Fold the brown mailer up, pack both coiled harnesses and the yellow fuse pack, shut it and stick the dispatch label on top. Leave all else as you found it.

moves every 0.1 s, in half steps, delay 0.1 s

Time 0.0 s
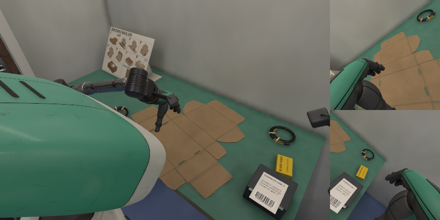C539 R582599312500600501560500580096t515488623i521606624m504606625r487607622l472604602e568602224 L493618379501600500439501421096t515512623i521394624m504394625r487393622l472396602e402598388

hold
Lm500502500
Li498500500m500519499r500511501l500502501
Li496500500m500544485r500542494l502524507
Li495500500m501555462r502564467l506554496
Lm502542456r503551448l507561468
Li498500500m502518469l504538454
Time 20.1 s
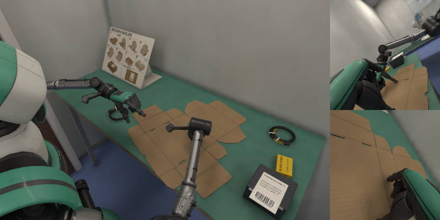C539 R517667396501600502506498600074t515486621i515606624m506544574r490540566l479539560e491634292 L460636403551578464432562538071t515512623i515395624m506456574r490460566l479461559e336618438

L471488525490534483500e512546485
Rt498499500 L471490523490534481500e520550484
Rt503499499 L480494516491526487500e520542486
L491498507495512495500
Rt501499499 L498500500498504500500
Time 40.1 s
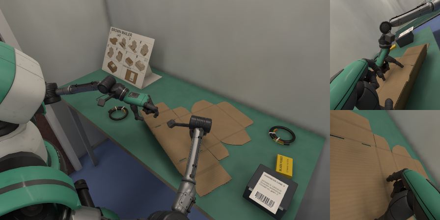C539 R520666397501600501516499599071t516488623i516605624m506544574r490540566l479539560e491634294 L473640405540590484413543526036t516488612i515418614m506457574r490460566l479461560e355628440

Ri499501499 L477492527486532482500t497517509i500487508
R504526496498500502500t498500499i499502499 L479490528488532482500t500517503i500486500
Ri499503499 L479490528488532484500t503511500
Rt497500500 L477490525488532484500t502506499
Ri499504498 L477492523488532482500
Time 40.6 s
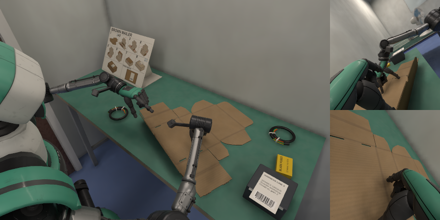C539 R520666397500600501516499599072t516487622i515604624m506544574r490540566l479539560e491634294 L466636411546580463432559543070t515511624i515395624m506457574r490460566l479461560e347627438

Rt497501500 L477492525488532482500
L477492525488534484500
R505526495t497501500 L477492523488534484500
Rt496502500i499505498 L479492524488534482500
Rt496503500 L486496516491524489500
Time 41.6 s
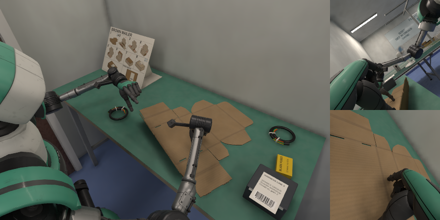C539 R520667397500600500516500599073t516487622i515608623m506544574r490540566l479539560e492634295 L457632417543564437465577554071t515512623i515395624m506457574r490460566l479461560e355637434

Rt496505501i500501500 L506502501
L508504501500500502500
Ri500499500 L508506503
Rt496505500
Ri500498501
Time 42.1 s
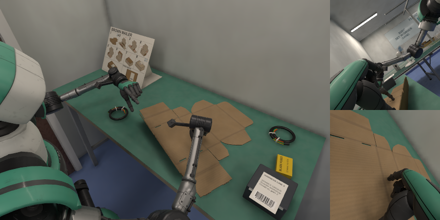C539 R520667397500600500516500599073t516488622i515608622m506544574r490540566l479539560e492634295 L457632417543564437464577554071t515512623i515395624m506457574r490460566l479461560e356637434

hold
Rt495505500i500497501
Ri500496501
hold
Rt496505501i500495502
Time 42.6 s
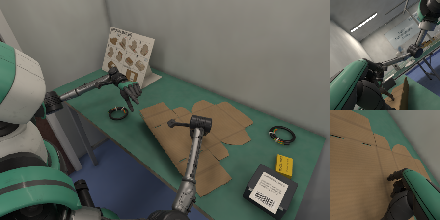C539 R520667397500600500516500599074t516487622i515608622m506544574r490540566l479539560e492634295 L457632417543564437464576554071t515512623i515395624m506457574r490460566l479461560e356637434

hold
Ri500494502
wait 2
Ri500494502
hold
Ri500493502
Ri500492503
Ri500490503
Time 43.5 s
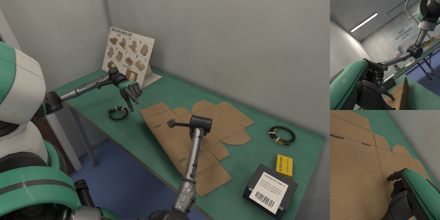C539 R520667397500600500517500599074t516487622i515607623m506544574r490540566l479539560e492634295 L457632417543564437464576554071t515512623i515395624m506457574r490460566l479461560e356637434

Ri500489503
Ri501489503
Ri501488503
Ri501487504
Ri501486504
R499526494i501485504 L500502500 B501500500
R495526493t497506501 L496502500 B503499500
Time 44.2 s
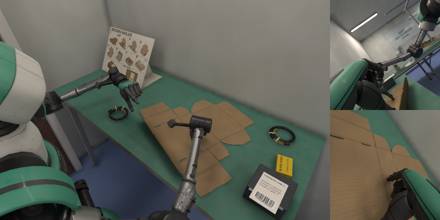C539 R520667397500600501517499599073t516486622i515606624m506544574r490540566l479539560e492634294 L457632417543564437464576554071t515512623i515395624m506457574r490460566l479461560e356637434

R489526495 L492502501 B506497500
R487526494 L490502501 B507496500
R483526492 L486500498 B509496500
R479526491 L480500498 B510495500
R475526491 L476502499 B512494500
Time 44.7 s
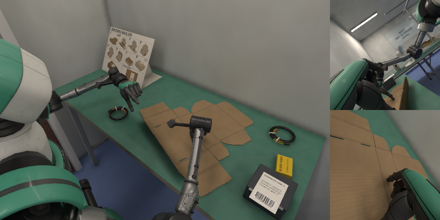C539 R520666397500600501517499599073t515486622i515604624m506544574r490540566l479539560e494635294 L458632418543564437464576554071t515512623i515395624m506457574r490460566l479461560e355637434

R473526491 L476504495 B513494500
R471526491 L474502495e468486498 B514494499
R469528492 L472500497 B514493499
R469528490 L470500498 B514493500
R469528490 L472502497 B515493500
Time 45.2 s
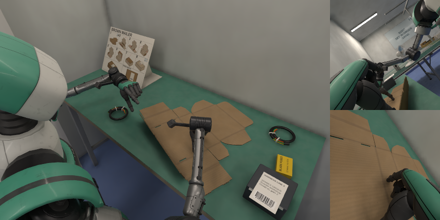C539 R520666397500600501517499599072t515487622i515604624m506544574r490540566l479539560e501637292 L457632418543564437464576554071t515512623i515395624m506457574r490460566l479461560e355634434

R469528490 L472502497 B515493500
R471528491 L474502497 B514493500
R473528491 L476502497 B513493500
R473528491 L476502497 B512494500
R477528491 L480500498 B511495500
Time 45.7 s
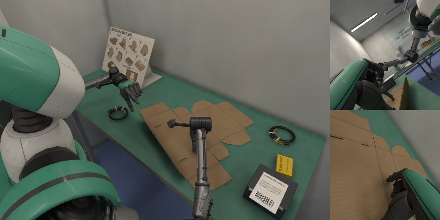C539 R520666397500600502517498599072t515487622i515604624m506544574r490540566l479539560e508639291 L458633418543564437464576553071t515512623i515395624m506457574r490460566l479461560e355632433

R481528492 L482500500 B509495500
R483528494 L486500500 B508496500
R489528493 L490502499e488492497 B506497500
R493528495 L494502499 B504498499
R496528496
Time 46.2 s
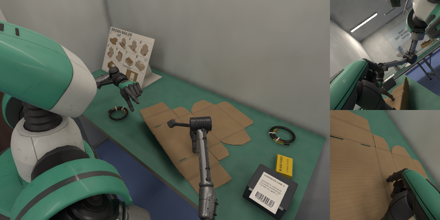C539 R520666397500600502517498599072t515486622i515603624m506544574r490540566l479539560e512640291 L458632418543564437464576554071t515512623i515395624m506457574r490460566l479461560e356631432

hold
R501528494
Ri500488503
L504500502
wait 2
R502502500500500500500
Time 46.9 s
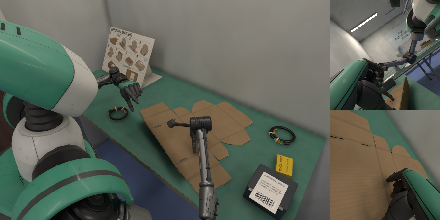C539 R520666397500600501517499599072t515487622i515604624m506544574r490540566l479539560e513640291 L458632418543564437464576554071t515512623i515395624m506457574r490460566l479461560e356630432

hold
R502506500i501490502 L504506500
R500520496t502498501 L506530501e514528488
R501532494494498501500t502497500i500496500 L514560502500502500500e524544483
R501534494t502497500i500497500 L518576502
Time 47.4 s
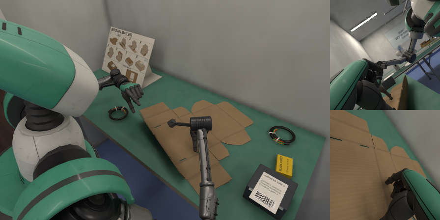C539 R521666398500600503517497599064t513491623i516596626m506544574r490540566l479539560e512640291 L459637418543564436464577554071t515512623i515395624m506457574r490460566l479461560e357633431

Rt503497499i501498501 L521574507
Ri501497501 L528550517
Ri501497501 L537520527
R501534494 L545498529
Rt503498499i501498500 L547486526
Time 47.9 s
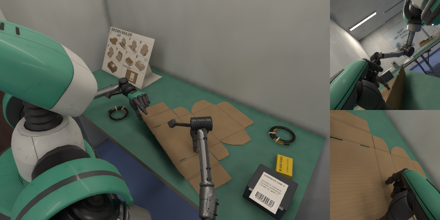C539 R521666398500600503516497599065t514490623i515596626m506544574r490540566l479539560e512640291 L465649421542564436465577554071t515512623i515395624m506457574r490460566l479461560e365640430

L550480516
Rt503499499i501499500 L552480506500500500500t499500500
Rt504502501 L553484494e541502511
Rt504503502 L552488486t498499500
Rt504503502i500498501 L549496478
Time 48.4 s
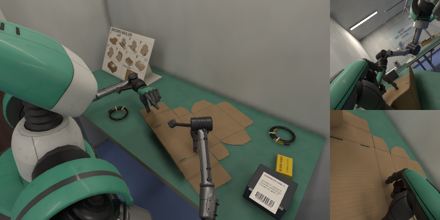C539 R521666398500600503516497599066t515489622i516597626m506544574r490540566l479539560e512640291 L477645423541564436465577554073t516514623i515395624m506457574r490460566l479461560e378642433

Rt504503501i500497501 L546504471t498498501
Rt504501500 L540512466t498498501
L535518462
Rt504501500 L525522457t499497501
L515522455
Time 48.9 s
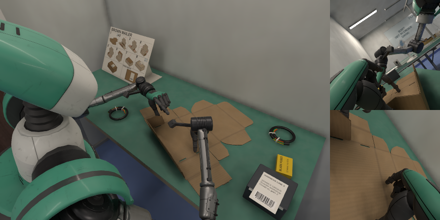C539 R521666398500600503516497599065t515490623i516597626m506544574r490540566l479539560e513640291 L488646414542565436465576554072t514513623i515395624m506457574r490460566l479461560e386645432

R500534496494502501500i500498500 L505522454e487510488
L497518455e479506491
R498534496 L490504465t501499500
L492488479t502500500
L502468502
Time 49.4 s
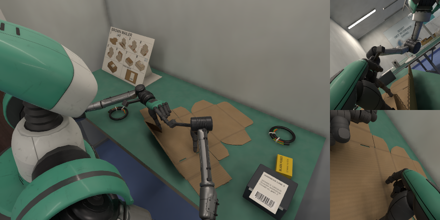C539 R521666397500600502516498599065t515491623i516598625m506544574r490540566l479539560e513640291 L488649402542565436465576554070t513511623i515395624m506457574r490460566l479461560e383647429

Ri500496501 L512450522500500502500t501493502i500503501
L518436536507498507500t501488501i500508501
Rt505501500i500495501 L517432546517498512500t501486500i500511501
L519446559524498517500t500489496i500512499
L522470571528496519500t500491491i500512491
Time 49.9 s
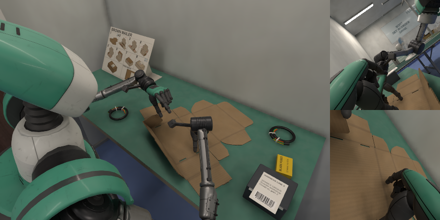C539 R521666397501600502516497599065t515490623i516598626m506544574r490540566l479539560e513640291 L489636408539570440461571558055t515500625i515403625m506457574r490460566l479461560e386642435

Rt506501500 L528500586530494522500t501488483i501514484
Ri500494501 L531522594530494522500t502490489i501509489
L533532597528494519500t500493499i501507498m500500499r500500499l500500499
L533536597528494519500t499499497i500500497m500500501r500500499l501500500
Ri499494501 L533540593526494519500t499498498i500503498m500500499
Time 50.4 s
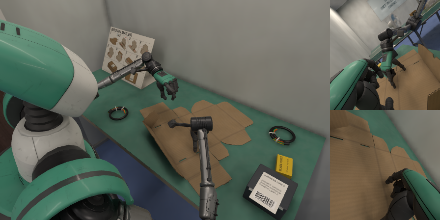C539 R521666398501600503516497599066t515490622i516597626m506544574r490540566l479539560e513640291 L496637433525590465446544572029t516484612i516422613m506456574r490460566l478461559e398630443

L532546584524494517500t500491496i501509496m500500498r500500498l500500498e552466506
L535558565521494513500t501484496i502516495m500500497r500500497l500500497e544476499
L535566548515496510500t500502500i500498500m500500501r500500501l500500501e541488493
Rt505502500 L534572536511496507500t500508499i499491499l500500502
L531570530511496507500t500511500r500500502
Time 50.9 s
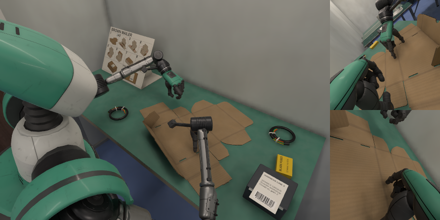C539 R521666398501600503515497599066t515490622i515597625m506544574r490540566l479539560e512640291 L503651452514597481439524575018t516476608i517430609m506457573r490460565l479461558e412623443

Rt504502500 L520546516t500505499
L509518507
Rt504502501
hold
L504504500
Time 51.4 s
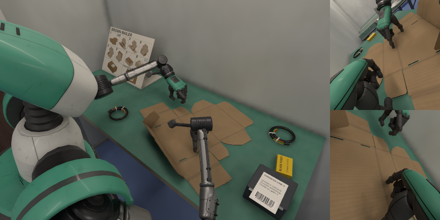C539 R521666398501600503515497599066t515490622i515597625m506544574r490540566l479539560e513640291 L506658455512598485437519575029t516484607i516422608m506456574r490460566l478461559e417623441

hold
Ri500494501
hold
hold
hold
Ri501494501
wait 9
R501532494
R501530494 L504506502502498500500
R500528496i500494502 L506526499510490499500
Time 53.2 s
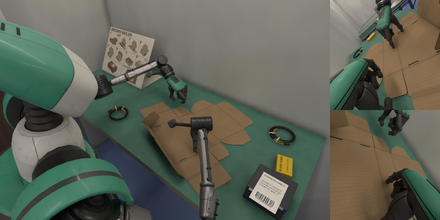C539 R521666397500600502516497599066t515490622i516598625m506544574r490540566l479539560e513640291 L506658455512598486437519575030t516484607i516422608m506456574r490460566l478461559e417623441

R498528496 L507546493520484500500
Ri499494501 L505556491518486500500
Ri499494501 L507552493510492499500
L507542491
Ri499494501 L509530489500498500500
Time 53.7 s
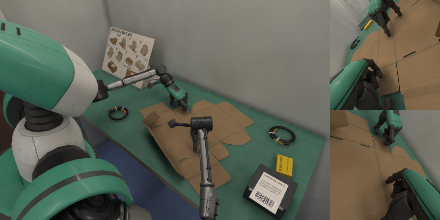C539 R521666397500600502516497599065t515490622i516598626m506544574r490540566l479539560e513640291 L508669453513599499430510570030t516484607i516422608m506456574r490460566l478461559e411628441

L508526485
Ri500495501 L510526481
L512524483
L512524485t503501500
L512524483t504500500
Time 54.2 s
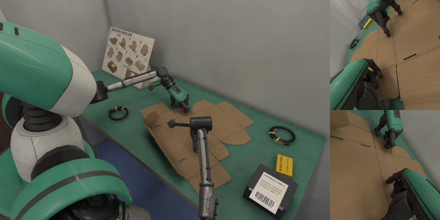C539 R520666397501600502516498599065t514491623i515598626m506544574r490540566l479539560e513640291 L509669451513599501429509570031t514485607i516422608m506456574r490460566l478461559e411629440

L512524481494502499500t504499500
L510522483489502493500t505497500
L508518487482502486500t505496499
Ri502497501 L505516491478504485500t506496499
L505514491476504485500t506496499
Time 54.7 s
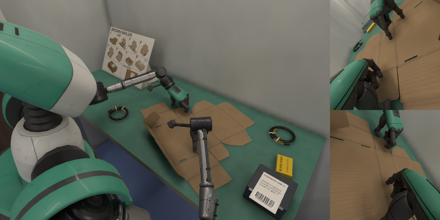C539 R520666397501600503516497599065t516490622i514596626m506544574r490540566l479539560e513640290 L510669450519598495430518570032t513486607i516422608m506456574r490460566l478461559e411631440

L505510491476504485500t507496499
Ri503498500 L505508491478504485500
Ri503499500 L505506489479504487500t507496499
Ri503500500 L505504489479504487500
L505500489479504489500t507496498
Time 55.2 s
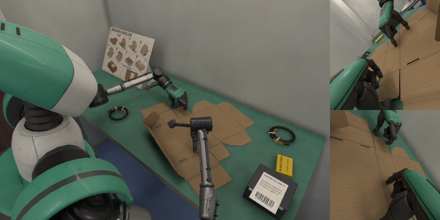C539 R521666397501600503516497599065t516490622i515596626m506544574r490540566l479539560e513640290 L510667450529594480435535568031t514485607i516422608m506456574r490460566l478461559e410633439

L505498489481506490500t507495498
Ri502499501 L505494489487506494500
L506492487490506499500
L508494487
hold
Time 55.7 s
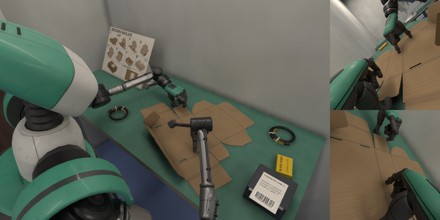C539 R521666397501600503517497599065t517489622i515596626m506544574r490540566l479539560e513640290 L509664450533589468441546566029t516483607i516422608m506456574r490460566l478461559e413633438

Ri502500500
Ri502501499 Lt506498499
Ri502502499
hold
hold
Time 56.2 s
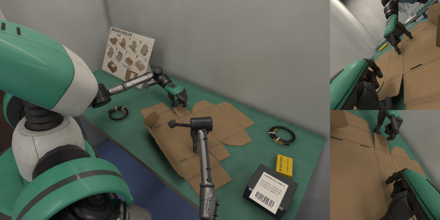C539 R521666397501600503517497599066t517489622i516596625m506544574r490540566l479539560e513640290 L509664450533589468441546566029t516483607i516422608m506456574r490460566l478461559e413633438

Ri502501500 Lt506499499
Ri502500501
Ri502499501
hold
L508500487496504502500t505499499
L508490485496506504500
L510478481498508504500t505500499
L513474479500506504500e505486505
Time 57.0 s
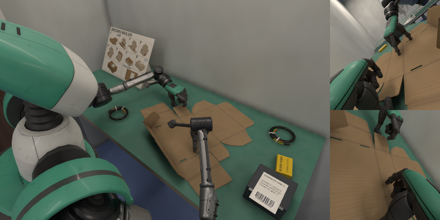C539 R521666397501600503517497599065t517489622i516596626m506544574r490540566l479539560e512640290 L509662449532589466442546567029t516483607i516422608m506456574r490460566l478461559e415632438

L515474474503504506500
L518474466507502511500
L521480460511500513500
L523482462514498514500t501501500
L522484466517500512500
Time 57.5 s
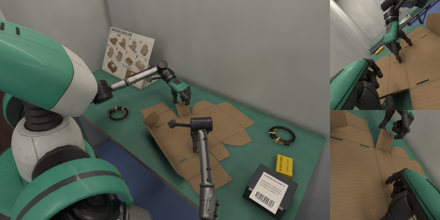C539 R521666397501600503517497599065t517490623i516597626m506544574r490540566l479539560e512640290 L512655443524593471441538571028t521483606i516422608m506456574r490460566l478461559e416628439

L522490464517500512500t499502500
L525496463513500512500t498501500
Ri501498500 L525502461511500511500t497501500
L525508463507500507500t496500499
Ri501498501 L522514466
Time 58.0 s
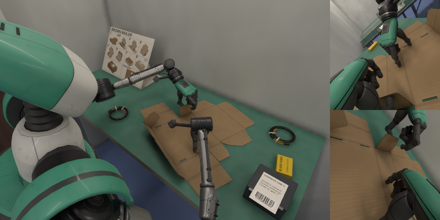C539 R521666397501600503517497599065t517490623i516597626m506544574r490540566l479539560e512640290 L517653433513598484438521575030t519484607i516422608m506456574r490460566l478461559e420626438

Ri501497501 L520520468t497500499
Ri501497501 L518524470500500500500
L517530472
L517534476
L514538482
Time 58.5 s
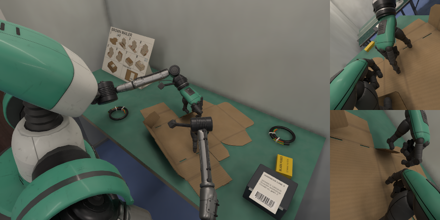C539 R521666397501600503517497599065t517490622i516596626m506544574r490540566l479539560e512640290 L522657424512598485437519576029t515484607i516422608m506456574r490460566l478461559e423628436

Ri501497501 L510542485t500501500
L505520493
L500480504t501501500e497488510
L494444517
Ri501498500 L485430524
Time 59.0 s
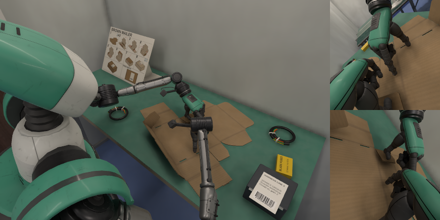C539 R521666397501600503516497599065t517490622i516596626m506544574r490540566l479539560e512640290 L524663420512598485437519576030t515484607i516422608m506456574r490460566l478461559e424630434

L472428533
Ri501499500 L456428547
L439448557
Ri501498501 L426476564
L418502565
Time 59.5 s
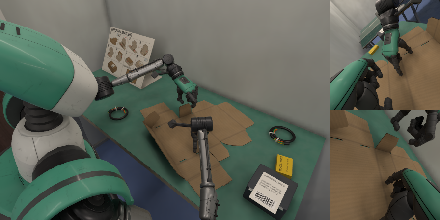C539 R521666397500600503516497599065t517490623i515597626m506544574r490540566l479539560e512640290 L514643430513598486437519575030t516484607i516422608m506456574r490460566l478461559e417624441

L416512567e425496523
L416516567
L416516567
L416520567
Ri501499500 L416524567
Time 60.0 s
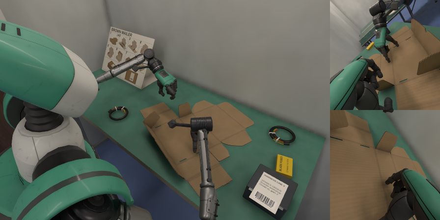C539 R521666397501600503516497599065t517490623i515596626m506544574r490540566l479539560e513640290 L491645447513598485437520575030t516484607i516422608m506456574r490460566l478461559e397623446

L429542558
Ri501500500 L448572544
L471572527
L488540513
hold
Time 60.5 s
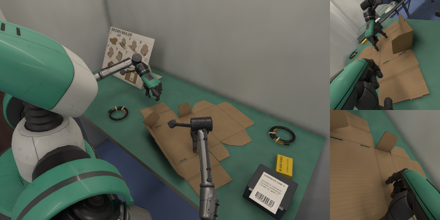C539 R521666397501600503516497599065t517490623i515597626m506544574r490540566l479539560e513640290 L474657459513598485437520575030t516484607i516422608m506456574r490460566l478461559e385624446

hold
Ri501499500 L504502502
hold
hold
hold
hold
Ri501498501
hold
Ri502497501
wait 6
Ri501497501
hold
hold
L506526503512492501500
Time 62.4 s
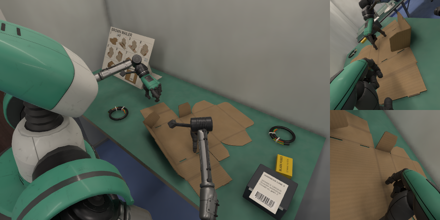C539 R521666397501600503517497599065t517490622i515596626m506544574r490540566l479539560e513640290 L474658460512598485437519575030t516484607i516422608m506456574r490460566l478461559e385624445

L510550501520484500500e466496496
Ri501498500 L508560499518486498500
L506554499510490499500
Ri501499500 L509542493
L509528489
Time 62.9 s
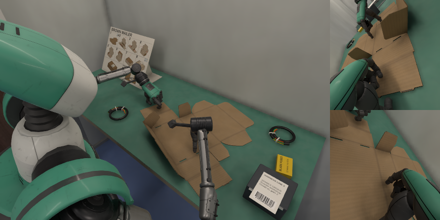C539 R521666397501600503516497599065t517490622i515597626m506544574r490540566l479539560e512640290 L475670460513599498430510571030t516484607i516422608m506456574r490460566l478461559e380625444

Ri501498501 L510524485
Ri502497501 L510524483t501500500
L512524483
L510524485t503500500
L512524483496502500500
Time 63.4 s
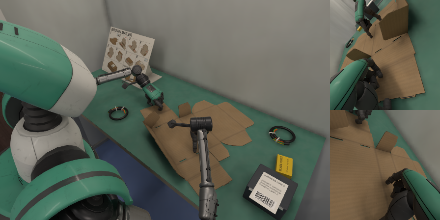C539 R521666397501600503517497599065t516490623i515597626m506544574r490540566l479539560e512640291 L477670457513599501429509570031t514485607i516422608m506456574r490460566l478461559e380625444

L512524481494502497500
L510520483487502492500t504498500
L508518487479502487500t505496499
L508516487476504485500
L508514487476504485500t506495499
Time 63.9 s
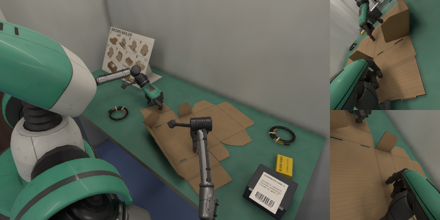C539 R521666397501600503517497599065t516490622i515596626m506544574r490540566l479539560e512640290 L477669457517598496430515570033t513487608i516422608m506456574r490460566l478461559e379626444

Ri503497501 L510512487476504485500t506494499
L510508487476504485500t507494498
L507506491477504487500t506494498
L507504491479504487500
L507500491479504487500t504495498
